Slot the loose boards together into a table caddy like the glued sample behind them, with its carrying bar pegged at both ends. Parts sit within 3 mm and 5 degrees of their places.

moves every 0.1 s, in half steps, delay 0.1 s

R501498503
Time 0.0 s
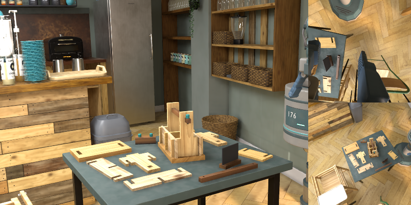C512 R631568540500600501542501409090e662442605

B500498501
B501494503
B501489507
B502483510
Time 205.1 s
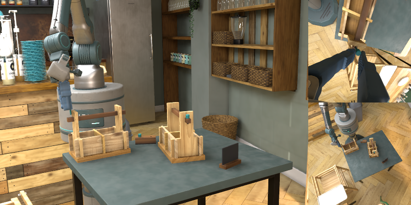C512 R416574584513597479546475415012e412436657

R499514502
R499508502
R501504503
hold
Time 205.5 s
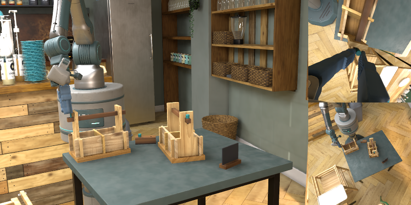C512 R416577584513597479546475415012e412437654

hold
hold
R499504502
R499510502
R501516503498502499500
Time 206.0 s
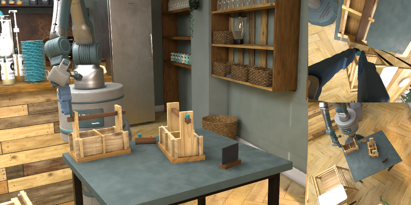C512 R416578585513597479546475415012e412438654

R501518503
R501514503
R499508502
hold
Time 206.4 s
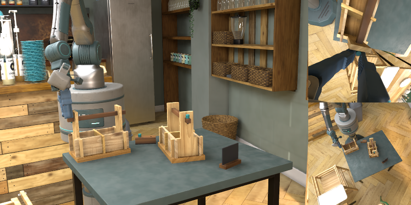C512 R416582585514597478545474415012e412439651

R501502503
hold
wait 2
R499500502500500500510
hold
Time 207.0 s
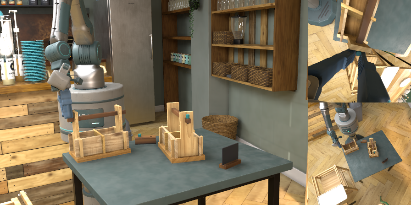C512 R416582585514597478545474415012e412439651

hold
R501498503
R501496503
R502492501
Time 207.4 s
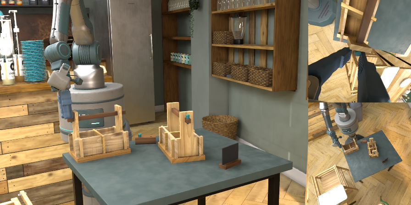C512 R416582585514597478545474415023e411440651

R501484498
R497464496
R496444498
R500436500499494502500
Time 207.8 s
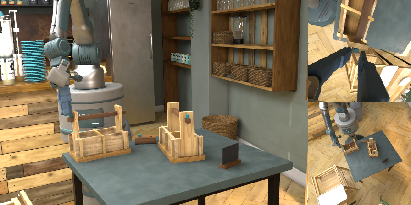C512 R416577584514597478545474415023e412438653

R511442501501488503503
R529462505503476504500
R546482510503466504500
R555494514503460504500
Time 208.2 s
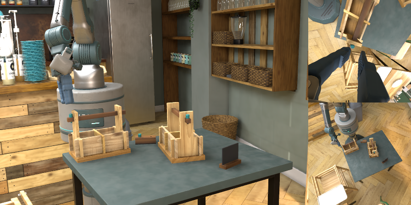C512 R419567584514597480556476421026e413434661

R558498518503458504500
R557500520501458503500
R556500522501456503500
R555500523502456501500
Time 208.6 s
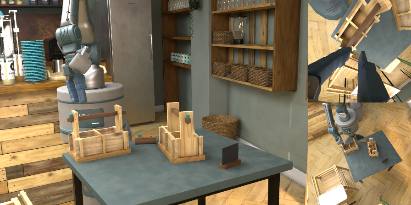C512 R431567587516598486578479441026e417434661

R554498523502458501500
R553498524502458501500
R552498526502458501500
R552500531502456501500
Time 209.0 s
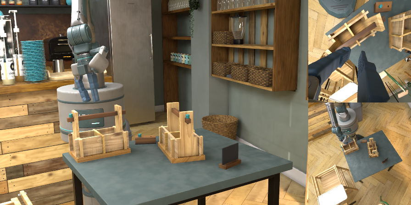C512 R443568592518598493593481469026e421434661

R552500531502456501500
R549498531502458501500
R546498532502458501500
R546498534501458498500
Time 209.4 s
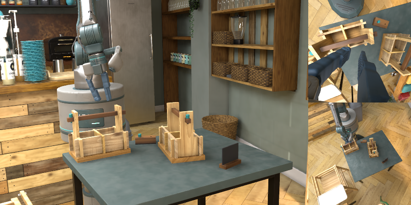C512 R453568598518598500598482499026e426434661

R545498536501458498500
R544498538503458499500
R542496537503456499500
R541498539502456496500
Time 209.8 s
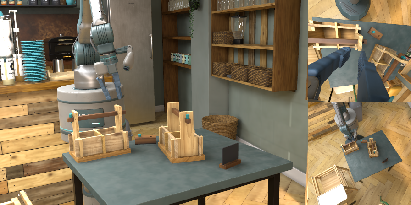C512 R463568605517598506594482529026e430434663

R540498540502458496500
R537498543504458497500
R537500543504458497500
R535508542502458496500
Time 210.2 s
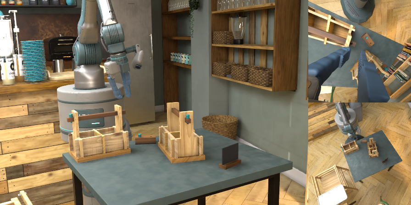C512 R472568614515598513580480557026e434434664

R534520544502458496500
R531534545504458497500
R530546547504458497500
R528562546503458495500
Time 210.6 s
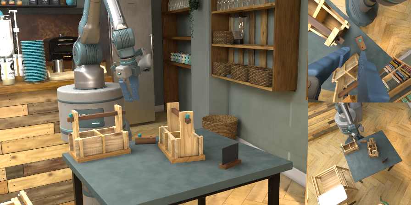C512 R479574623512597519558478578026e440436663

R525576544503460495500
R520590537502468496500
R514594530502476496500
R506578519501486498500
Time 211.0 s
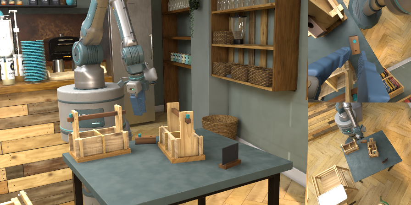C512 R484591631508597524535475590026e450444655

R502554510501494498500
R498530504
R497514501
R497502501498500499500
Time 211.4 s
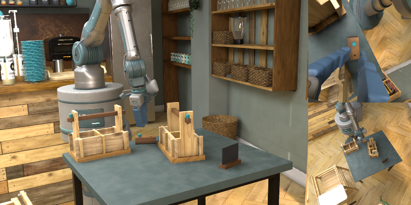C512 R485602632508596525530474592026e457452648

R499498502
hold
hold
hold
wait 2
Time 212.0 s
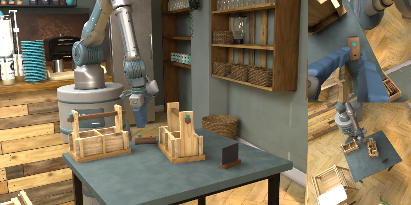C512 R485602632508597524530474592026e458453648

R495496502
hold
hold
hold
R496510503
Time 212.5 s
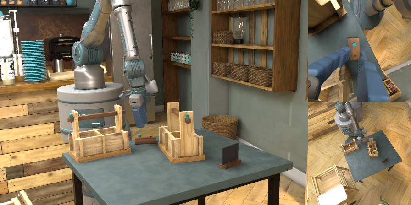C512 R485602632508597524530474592026e457452648

R494524504
R494538504
R494546504500498500496
R496546503
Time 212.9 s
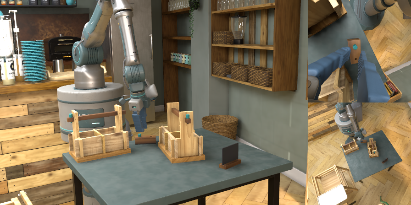C512 R484608633508597525530474592026e459456645

R497538501498500499492
R498522499
R496510498
hold
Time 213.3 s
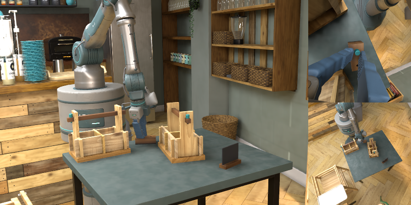C512 R484616633508597524529474592018e462462640

hold
R497500501500500500489
hold
hold
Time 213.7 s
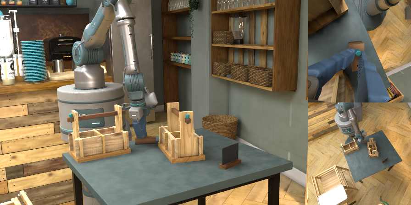C512 R484616632508597525529474592013e462462640

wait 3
R499494502
R499488502
R498478504
R496466503
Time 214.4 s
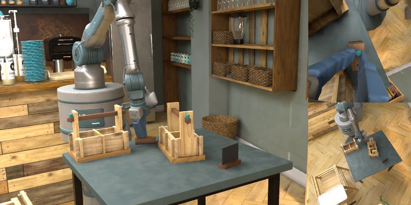C512 R484615632508597524530474592012e462462640

R497450501
R498438499501496498500
R495430497501488498500
R493426492501480498500
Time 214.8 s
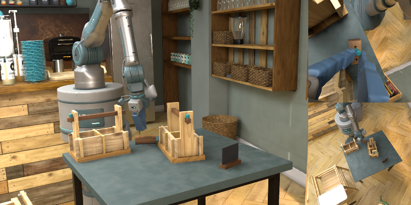C512 R484606632508597524528474592013e458455645

R491430487502470496500
R487434482500464496500
R481438479499462497500
R479438480500462500500
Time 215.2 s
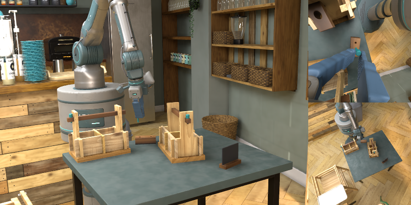C512 R482591629506596526509474596013e451446652

R474440480500462500500
R471438477500462500500
R465438476499462502500
R463438477498462504500
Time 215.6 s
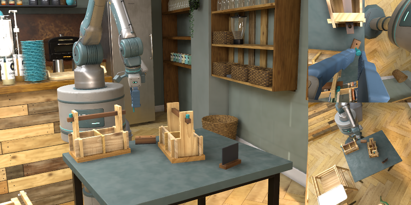C512 R477579624500596526482474595013e446441657

R462446478497464505500
R462456481498470508500
R471476486499478506500
R481494493498486504500
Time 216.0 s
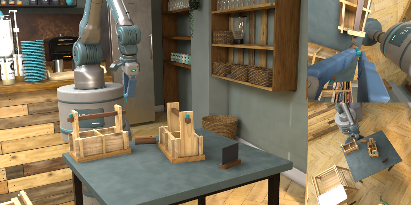C512 R469568619491597524459474587012e441437662

R491504500
R496504503
hold
R497500501
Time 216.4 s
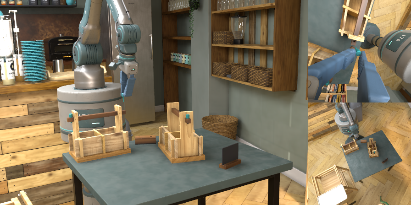C512 R467568618487597523454474585012e441437661

hold
hold
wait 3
R496504500
R490512497
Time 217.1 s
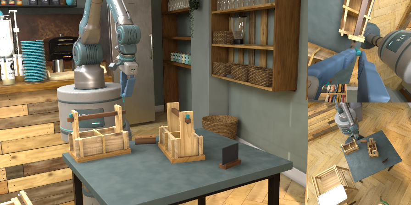C512 R467568618488597523454474585012e441438661

R487518494
R486522493
R489524495
R494524499
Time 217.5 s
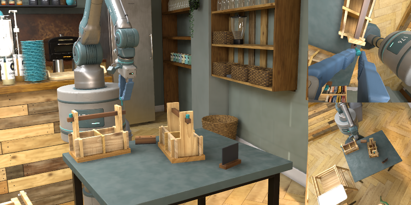C512 R465572616488597523454474585012e442439658

R497520501
R498514504
R499508502
R497504501
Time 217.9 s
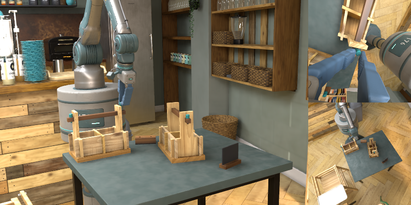C512 R465577616487597523454474585012e443441655

hold
hold
R498498504
hold
hold
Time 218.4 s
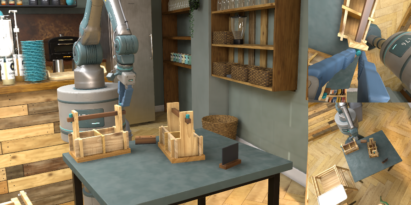C512 R465577616488597523454474585012e443441655

hold
R497504501
R497510501
R499516502
R499518502500500500500
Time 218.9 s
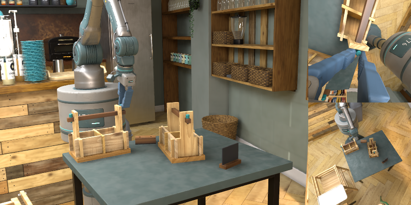C512 R465579616487597523454474585012e444442654

R499514502
R497508501
R497502501500500500500
hold
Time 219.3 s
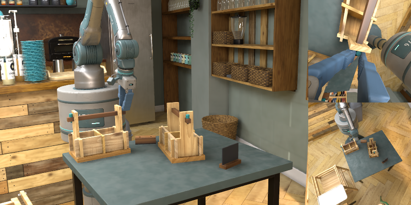C512 R465582616487597523454474585012e445444652

hold
hold
R498498504500500500510
hold
hold
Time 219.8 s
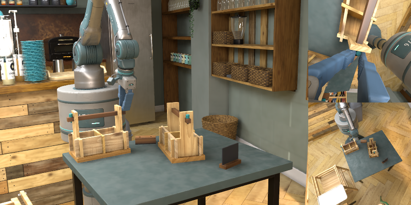C512 R465582616487596523454473585012e445444652

hold
hold
hold
R497498501
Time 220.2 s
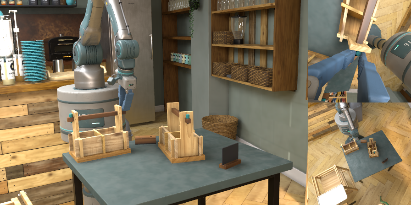C512 R465582616487596523454473585017e445444652

hold
hold
R498494504
R498486504
R499470506
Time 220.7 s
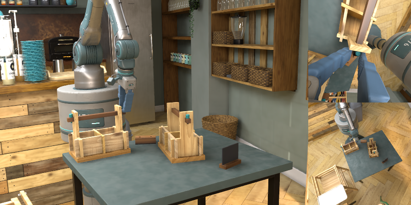C512 R465582616487596523454473585023e445444652

R501454507
R501438512
R498428517
R490422529
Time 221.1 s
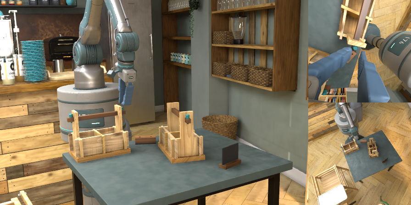C512 R465573617487596523454474585023e442439658

R479422541
R473424549
R470430550
R476448539
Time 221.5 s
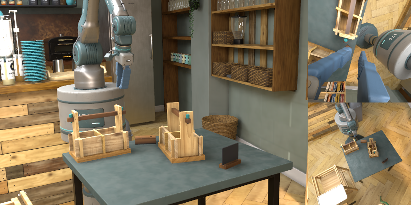C512 R462557625487597522454474585023e434431672

R483468525
R492484512
hold
hold
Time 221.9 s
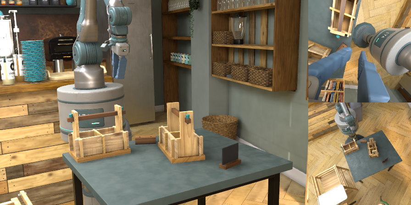C512 R459549630487597523454474585023e429428680

hold
hold
hold
hold
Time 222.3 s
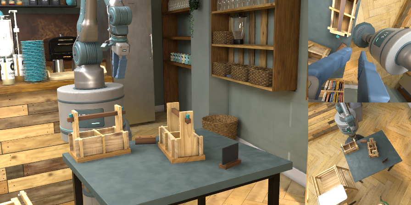C512 R459549630487596523454473585023e429428680

hold
hold
hold
hold
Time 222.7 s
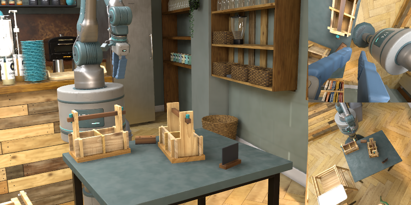C512 R459549630487596523454473585023e429428680

hold
hold
hold
hold
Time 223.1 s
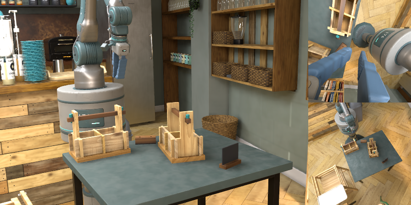C512 R459549630487596523454473585023e429428680

done
